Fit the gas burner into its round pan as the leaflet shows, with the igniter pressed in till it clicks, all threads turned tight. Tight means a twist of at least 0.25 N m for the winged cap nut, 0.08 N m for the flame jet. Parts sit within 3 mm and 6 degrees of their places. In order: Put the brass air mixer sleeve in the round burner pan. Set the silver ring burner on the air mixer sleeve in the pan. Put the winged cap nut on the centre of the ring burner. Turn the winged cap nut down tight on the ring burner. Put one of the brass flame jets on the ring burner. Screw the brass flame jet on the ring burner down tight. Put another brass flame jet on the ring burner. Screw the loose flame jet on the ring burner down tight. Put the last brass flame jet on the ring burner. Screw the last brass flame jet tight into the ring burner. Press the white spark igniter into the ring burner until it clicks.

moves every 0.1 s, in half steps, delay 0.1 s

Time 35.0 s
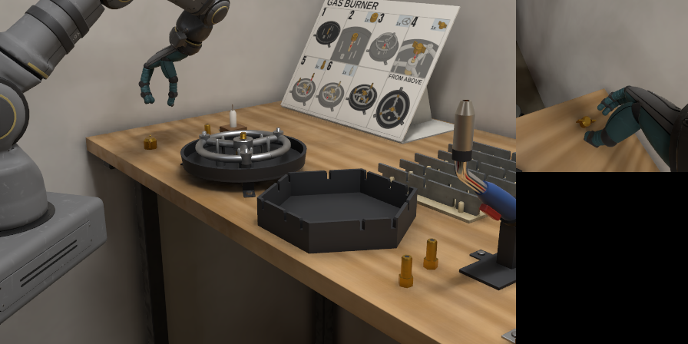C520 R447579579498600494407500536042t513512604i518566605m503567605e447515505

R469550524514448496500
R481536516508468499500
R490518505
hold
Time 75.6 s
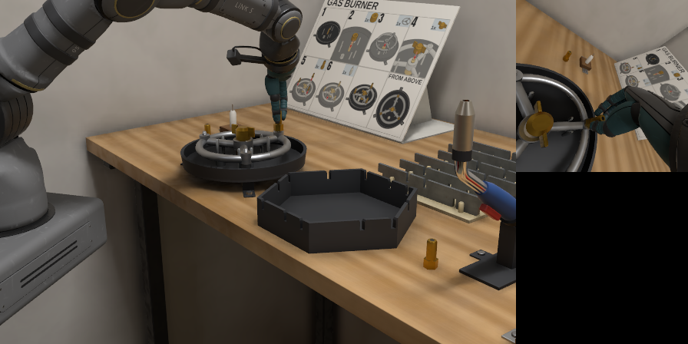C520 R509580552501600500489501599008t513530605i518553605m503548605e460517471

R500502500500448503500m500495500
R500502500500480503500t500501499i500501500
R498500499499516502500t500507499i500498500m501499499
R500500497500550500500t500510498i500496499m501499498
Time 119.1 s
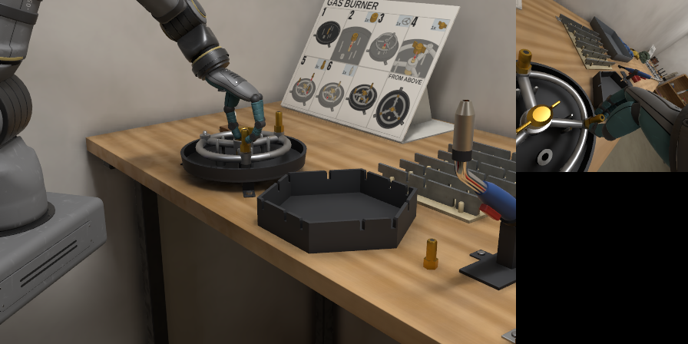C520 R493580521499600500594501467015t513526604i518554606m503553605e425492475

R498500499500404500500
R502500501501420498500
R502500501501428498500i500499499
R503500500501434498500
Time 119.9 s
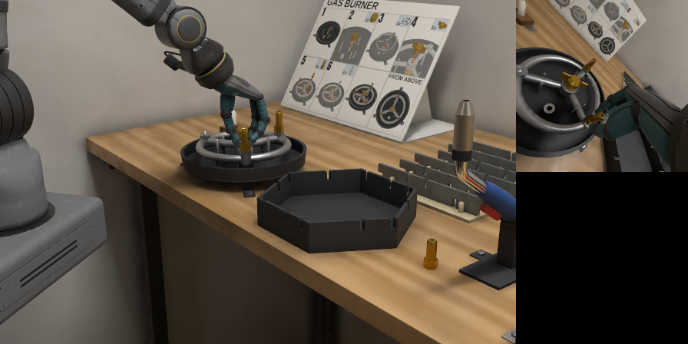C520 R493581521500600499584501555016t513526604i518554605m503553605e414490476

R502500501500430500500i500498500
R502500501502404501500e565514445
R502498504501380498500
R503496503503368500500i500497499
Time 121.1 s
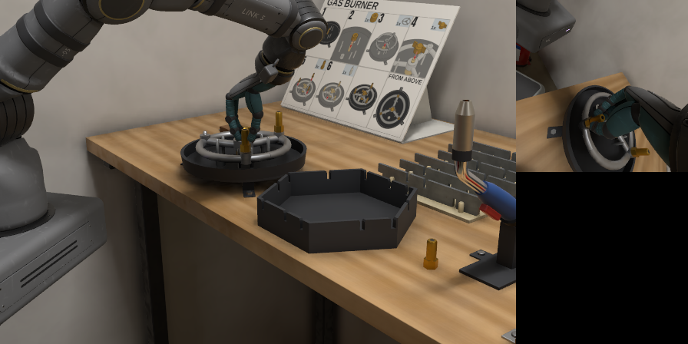C520 R494580521500600501410500544008t513529604i518551606m503549606e458516466

R500500500498420499500t499504500m500500499
R500500500500450500500t500503499i500495499m500499499
R500500500499486502500t500508497i499491498m501497498
R500498500499524502500t500511495i499490497m501495498
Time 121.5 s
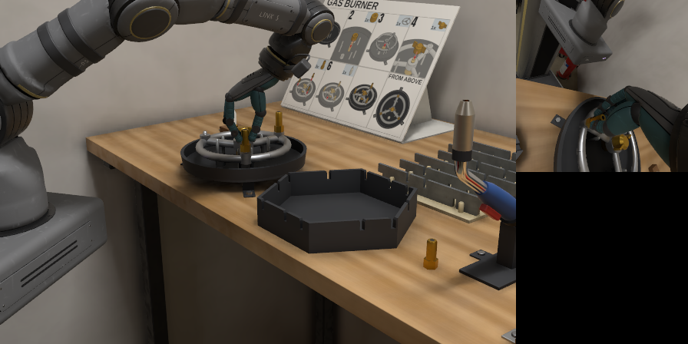C520 R494581521500600500400500509006t514531604i518550606m503548605e462520472

R501498498500564500500t500510496i499493497e485480459
R501498498500600500500
R501498498500624500500t501511496i500492497
R500498497500636500500t501512496i499491497m500494497
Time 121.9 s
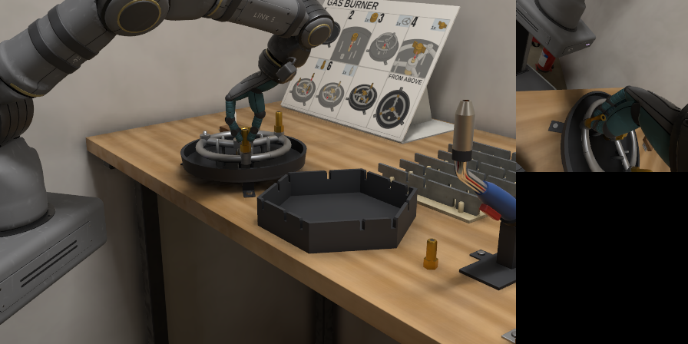C520 R494581521500600500422500563005t513531604i518549605m504548605e457515464

R498498499500638500500t501513495i499490497m500493497
R498498499500640500500
R500498500500640500500i499490496
R500498500500640500500
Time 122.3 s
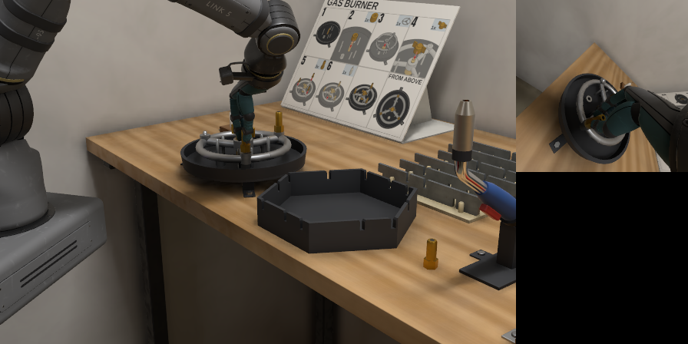C520 R493581521500600500493500600004t513531604i518549605m503548605e440501459

R501498498500640500500
R500500497500640500500
R500500497500624500500
R501498496500594500500
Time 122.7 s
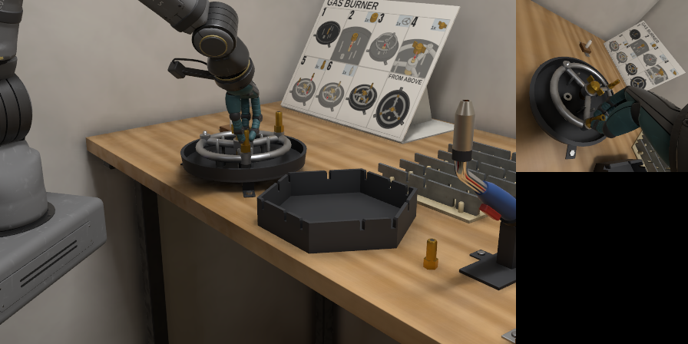C520 R493581521500600500566501575004t513532604i518549605m503548605e421491470

R501498496500568500500
R501498496500556500500
R500498497500552500500
R500500497500550500500
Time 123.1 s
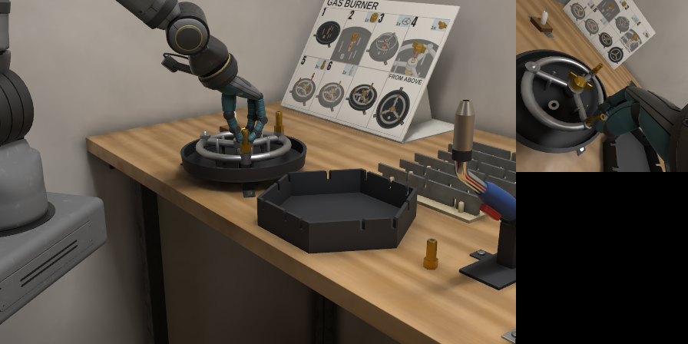C520 R493581521499600500588500548004t514532603i518550605m503548605e414490476

R498500499500552500500
R498500499499554502500
R501500498497556500500
R501500498497556500500
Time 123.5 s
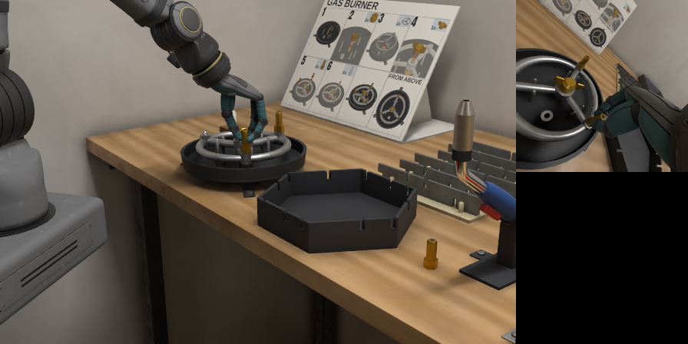C520 R493581521499600501598501522004t514532603i518550605m503548605e414490476

R501498498498564499500
R501498498498588499500e570514489
R501498498498614499500
R503498500498632499500
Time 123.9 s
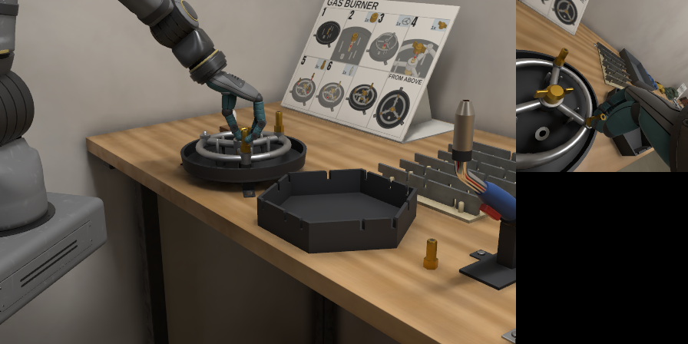C520 R493581522499600501596501474004t514532603i518550605m503548605e424492475

R503498500497632500500
R501500498497616500500e597552538
R498500499497592500500t500508497i499493498m500496498
R498498499497560500500t500502500i500499500m500499500
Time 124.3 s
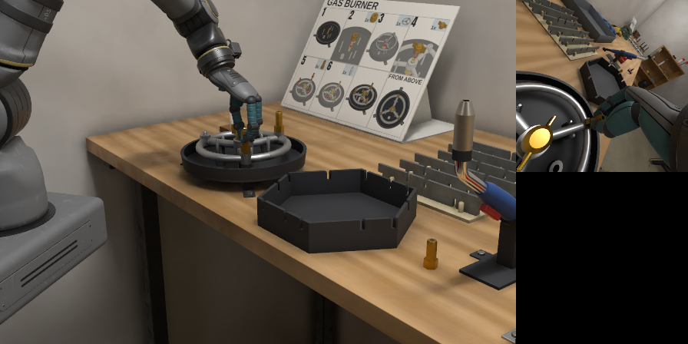C520 R493581522500600501551501414005t514531604i518549605m503547605e441500480

R498498499497532500500t500500499i500501500m500501500
Rt500499500i500502500m500502500
Rt500499500i500502500m500503500
R500500500500500500500t500498500i500502500m500503500
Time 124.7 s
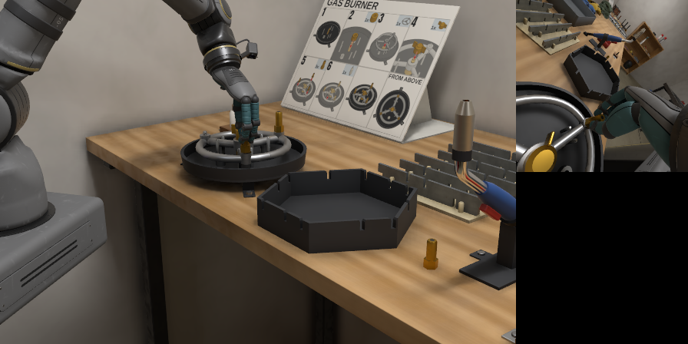C520 R493581522500600500543500410010t514528604i518552606m503550605e444502482

Ri500503500m500503500
Ri500502500
Rt499499500i500501500m500503500
Rt499499500
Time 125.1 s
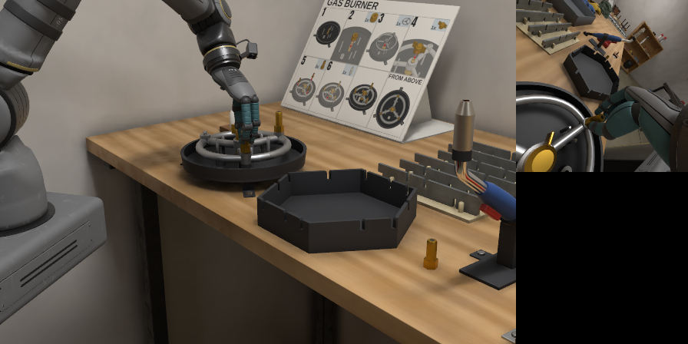C520 R493581522500600500543500410014t514527604i518554606m503553605e444502482

R499500502t499498501i500499500
hold
Rt499499500
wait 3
R500500500500478500500
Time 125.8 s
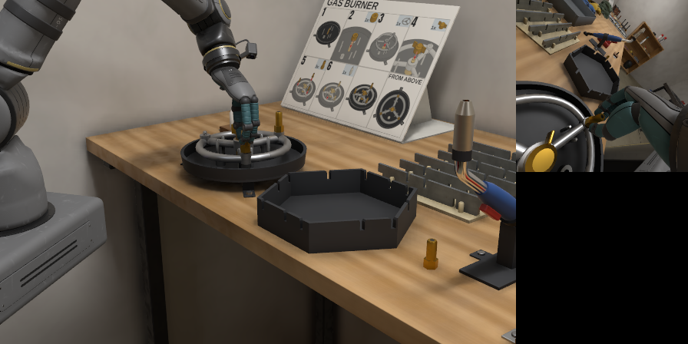C520 R493581522500600500543500410016t513525604i518553606m503554605e444502482

R500500500500452500500
R500498500500416500500e446462465
R498498499500390500500
R498498499500374500500
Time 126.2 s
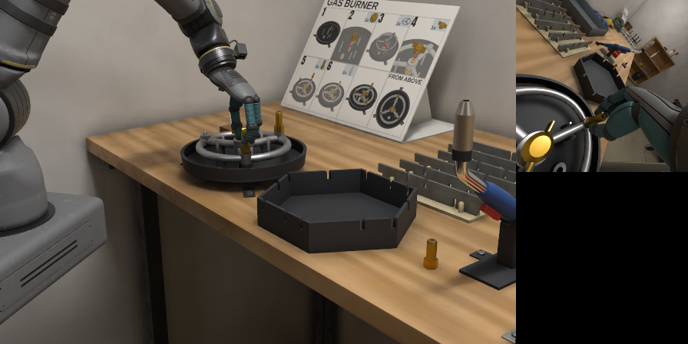C520 R493581522500600500570500428016t513525604i518553606m503554605e436497477

R497500497500372500500
R498500499500386500500
R498500499500404500500
R500500500502416501500
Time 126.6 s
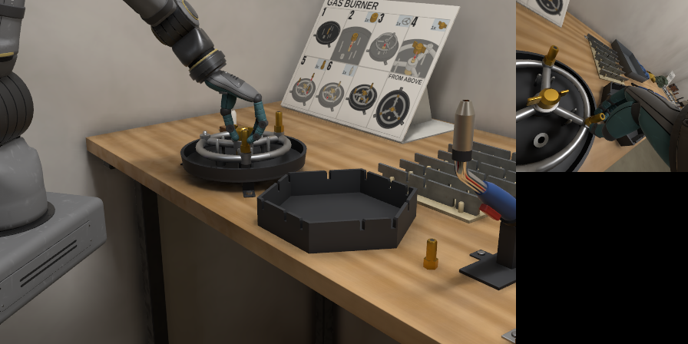C520 R493581521499600499600501493016t513525604i518554606m503554605e418491475

R502500501503426500500
R504498501501436498500i499499499
R506498500500444497500i499498499
R506498500500448497500
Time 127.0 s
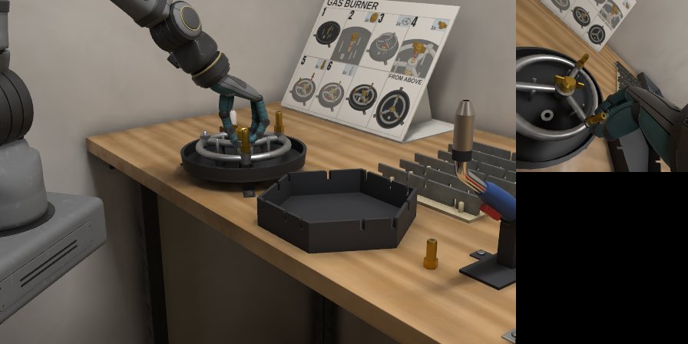C520 R493581521499600500594501535016t513525604i518554606m503554605e414490476

R503498500500450500500
R503500500500442500500
R502500501500420500500e556512435
R503498503501396498500
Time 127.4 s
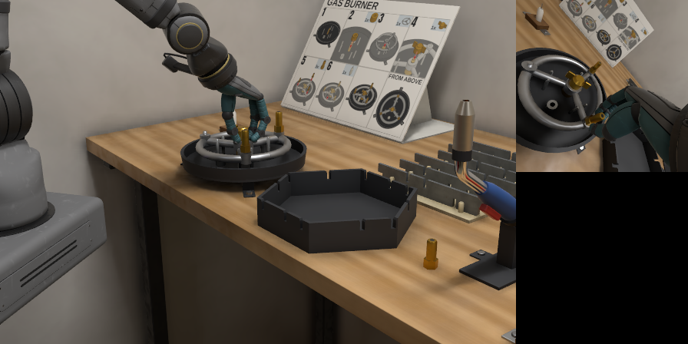C520 R493581521499600499578501563016t513525604i517554605m503554605e418491472

R503494503503378500500
R503496503503370500500i501499500
R503500500500368500500
R503502500500366500500i500501500
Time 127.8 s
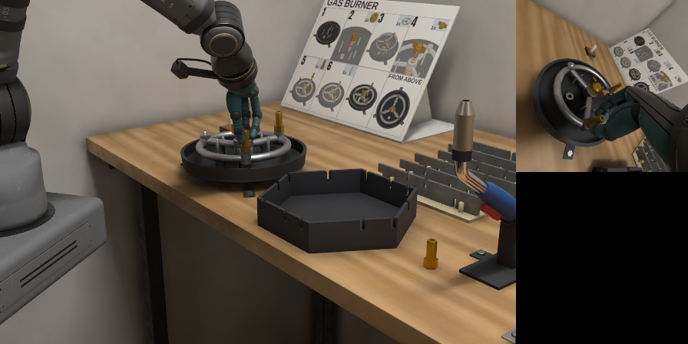C520 R493580521500600500507500600016t513525604i518553605m503554605e437500454

R503502500500366500500
R502504501500366500500t500502500i500498500m501497500
R502504501500368500500t500504500i500496500m501495500
R500502500500370500500i500496500m500495500
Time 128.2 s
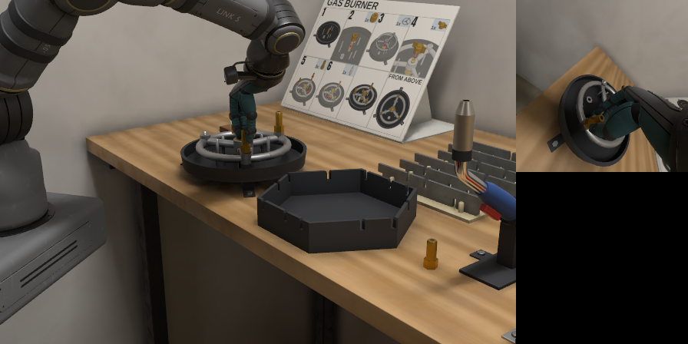C520 R494581521501600501432500574012t513527604i518552605m504551605e455515456

R499500502497386500500t500504500i500495500m500495500
R499498502497406500500t500504500i500500499m500495500
R499498502497436500500t500499500i500499500m500499500
Rt500505498i500495498m500499499
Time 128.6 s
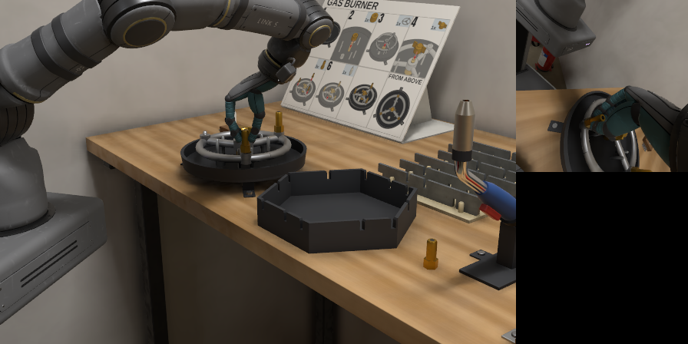C520 R494581521500600500403500522008t513529605i518551605m503547606e463523466

R501500498500506500500t500510496i499491497m500498498
R501500498500542500500t500511496m500497498
R501498498500582500500
R501498498500610500500t501510497i500491498
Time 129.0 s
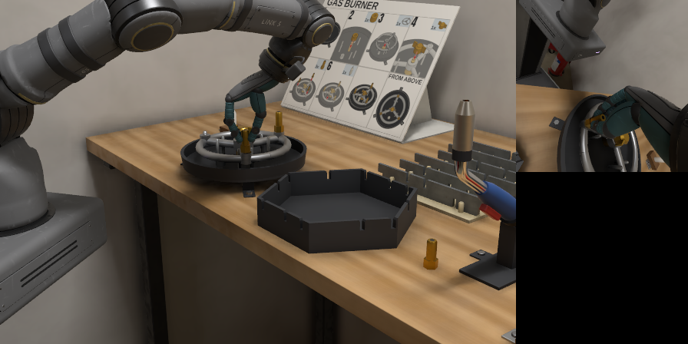C520 R494581521500600500405500532005t512531604i517550605m503547605e461521463

R498498499500628500500t502511496i500490497m501496498
R498498499500634500500t503513495i499489496m501495497e416426439
R498498499500636500500
R498498499502636501500t503514495m500495498
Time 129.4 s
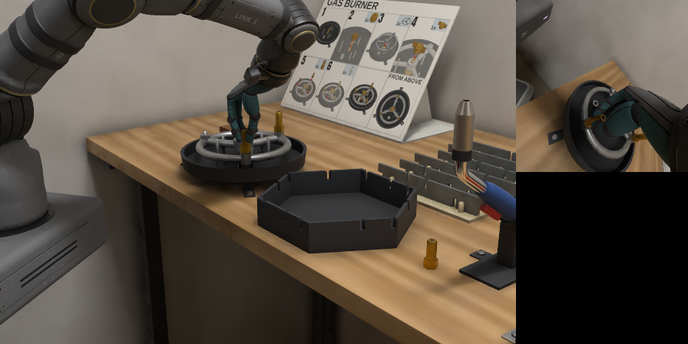C520 R494581521500600499460501592005t512531604i518549605m504548605e448509453

R498498499502636501500
R498498499500636500500
R498498499500636500500
R498500499498632499500
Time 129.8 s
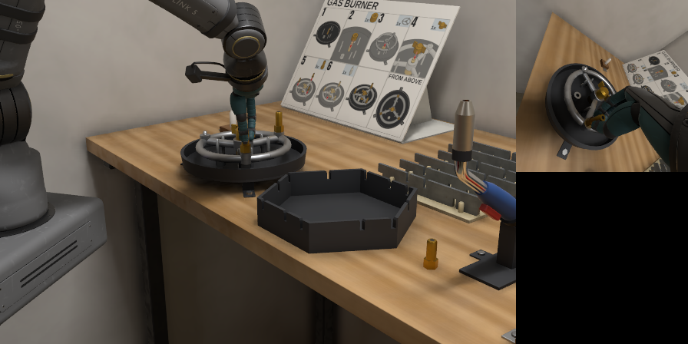C520 R493581521500600500529500596005t512531604i518549605m503547605e429495460

R498500499498608499500
R498500499500582500500
R500500497501560498500
R498500499500552500500
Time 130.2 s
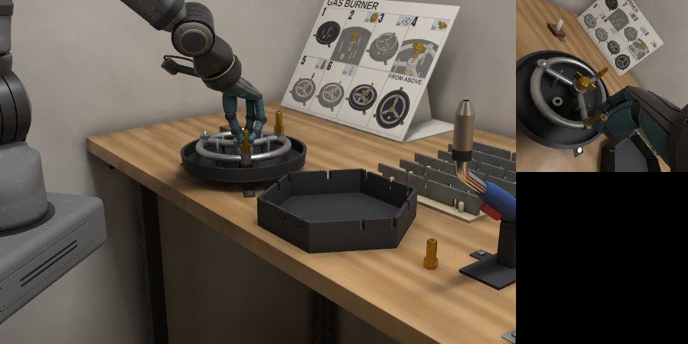C520 R493581521499600500579501561004t512532604i518550606m503548605e415490474

R498500499500550500500t504512495i499488495
R499500502500554500500
R499500502500558500500
R500500500500560500500
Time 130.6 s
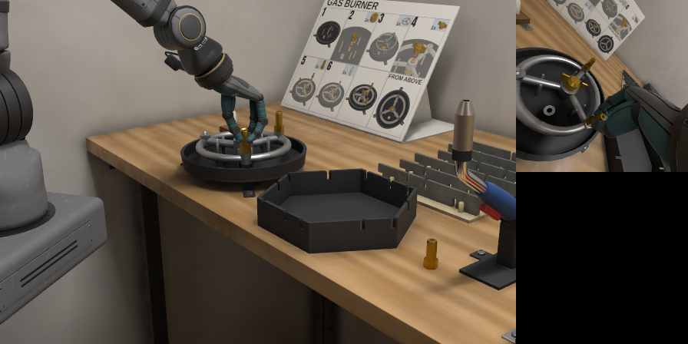C520 R493581521499600500594501534004t513532603i518551605m503548605e414490476

R500498500498562499500
R500498500498570499500
R502498501498594499500
R502498501500616500500
